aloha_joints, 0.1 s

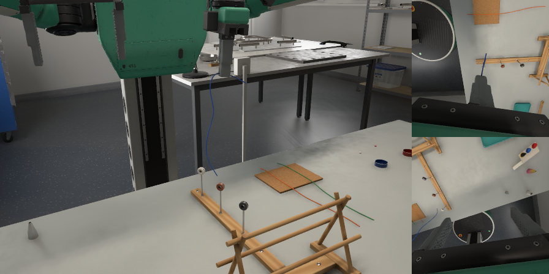R joints 108 38 -93 88 -76 98 -129, 634 -212 339, 0 0 -100, 0 -100 0, 110. L joints 102 29 -90 103 102 -88 -19, 546 57 275, 1 -8 -100, 100 -6 1, 0. Torso joints 631. Camera 1224 -208 414, -89 29 -36, 32 95 -3
[1.774, 0.501, -1.576, 1.801, 1.775, -1.544, -0.323, 0.00, 1.885, 0.665, -1.625, 1.535, -1.330, 1.718, -2.260, 1.00, 0.631]

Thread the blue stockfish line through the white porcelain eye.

[1.748, 0.503, -1.579, 1.835, 1.730, -1.558, -0.547, 0.00, 1.885, 0.665, -1.625, 1.535, -1.330, 1.718, -2.260, 1.00, 0.631]
